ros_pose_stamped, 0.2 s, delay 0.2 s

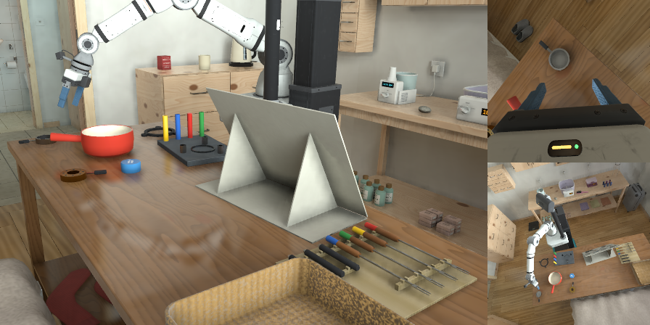R 409 682 137, 19 33 -92, 66 -74 -13, 90. Base. Camera -1220 1269 449, 72 -62 -31, -65 -76 1
pose: {position: {x: 0.4088, y: 0.6818, z: 0.1370}, orientation: {x: -0.921, y: -0.337, z: -0.150, w: 0.124}}
gripper: {position: 0.0900}
base: {forward: 0.0000, left: 0.0000, turn_left: 0.000}

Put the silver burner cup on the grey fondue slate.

pose: {position: {x: 0.4141, y: 0.7564, z: 0.0867}, orientation: {x: -0.858, y: -0.426, z: -0.250, w: 0.144}}
